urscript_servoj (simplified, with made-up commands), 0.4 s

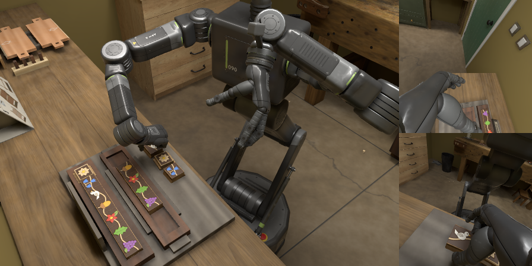R joints 83 28 -100 83 115 -105 -102, 366 -175 65, -9 -34 -94, -97 25 1, 49, tips 15 3 125, 15 90 126, 6 44 74, -10 40 66, -21 39 60. L joints 114 49 -71 119 -103 111 -14, 453 205 437, 68 -42 -60, -18 -89 42, 96, tips 15 12 123, 21 -106 124, 4 -106 125, -13 -107 122, -28 -104 102. Torso joints 325. Base. Camera 918 525 942, -55 -47 -69, -64 77 -2
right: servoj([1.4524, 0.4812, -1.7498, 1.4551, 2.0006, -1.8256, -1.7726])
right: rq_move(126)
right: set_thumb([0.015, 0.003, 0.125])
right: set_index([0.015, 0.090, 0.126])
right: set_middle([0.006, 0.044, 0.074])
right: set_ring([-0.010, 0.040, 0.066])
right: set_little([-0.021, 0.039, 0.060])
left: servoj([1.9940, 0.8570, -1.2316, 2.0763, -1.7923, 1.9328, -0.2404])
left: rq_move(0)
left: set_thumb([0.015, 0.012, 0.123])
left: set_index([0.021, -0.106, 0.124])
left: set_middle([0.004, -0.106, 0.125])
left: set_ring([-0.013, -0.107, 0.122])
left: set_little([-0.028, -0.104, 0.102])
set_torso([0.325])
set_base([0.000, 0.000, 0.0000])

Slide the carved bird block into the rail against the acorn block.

right: servoj([1.4229, 0.4701, -1.7559, 1.4325, 1.9743, -1.8069, -1.7889])
right: rq_move(146)
right: set_thumb([0.015, 0.009, 0.125])
right: set_index([0.015, 0.085, 0.126])
right: set_middle([0.006, 0.044, 0.075])
right: set_ring([-0.011, 0.040, 0.066])
right: set_little([-0.021, 0.039, 0.059])
set_base([0.000, 0.000, -0.0001])
